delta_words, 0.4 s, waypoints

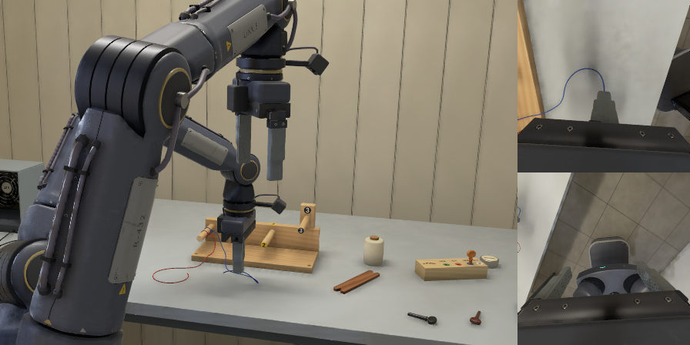R 4 182 874, 0 100 0, 38 0 -93, 110. L -32 494 1258, 0 100 1, -24 1 -97, 0. Camera 1347, 1 22 98, 100 -2 0

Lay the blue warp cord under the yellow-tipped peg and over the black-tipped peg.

R right 0 tipaway 0 L right 62 up 24 near 1 tipaway 5 ccw 25 tipright 5 open 1
